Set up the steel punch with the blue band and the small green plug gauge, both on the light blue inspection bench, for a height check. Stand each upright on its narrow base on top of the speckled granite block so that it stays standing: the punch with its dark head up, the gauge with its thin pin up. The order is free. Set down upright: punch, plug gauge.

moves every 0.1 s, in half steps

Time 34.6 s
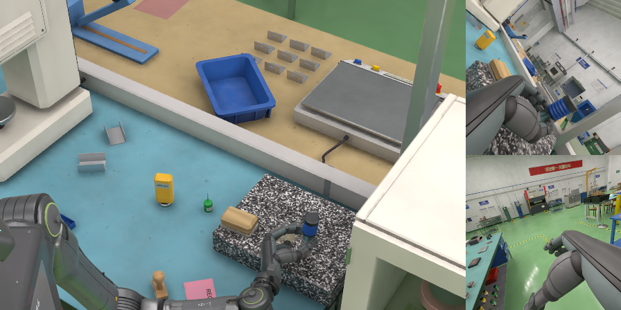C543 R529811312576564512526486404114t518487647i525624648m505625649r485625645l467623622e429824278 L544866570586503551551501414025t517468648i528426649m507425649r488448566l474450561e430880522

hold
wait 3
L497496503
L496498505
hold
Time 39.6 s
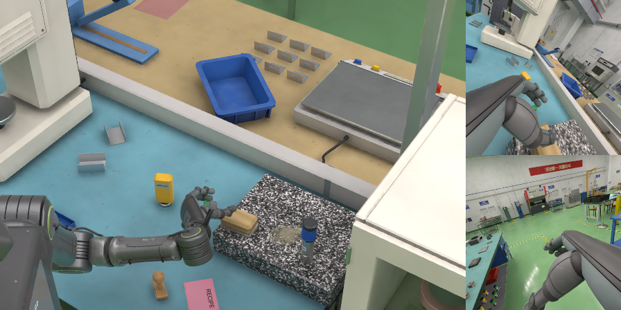C543 R529811312576564512526486404114t518487647i525624648m505625649r485625645l467623622e430824279 L488871605560546565575496434061t518484648i529405649m507404649r488452578l475454571e398870562

L394568562482480526500
L400566554483482522500
L413558545487486517500
L433544534
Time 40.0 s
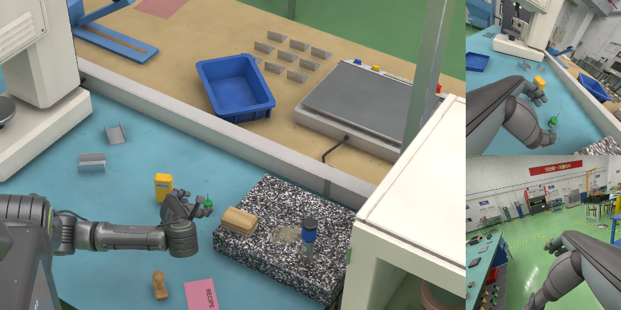C543 R529811312576564512526486404114t518487647i525624648m505625649r485625645l467623622e430824279 L472882613549557566581499441061t518484648i529405649m507404649r488452578l475454571e387864571

L456530522
hold
hold
hold
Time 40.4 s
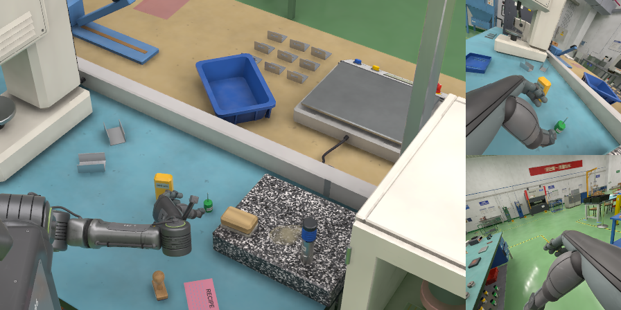C543 R529811312576564512526486404114t518487647i525624648m505625649r485625645l467623622e430824279 L468885615547559566581500442061t518484648i529405649m507404649r488452578l475454571e382862572

hold
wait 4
L499500498
hold
hold
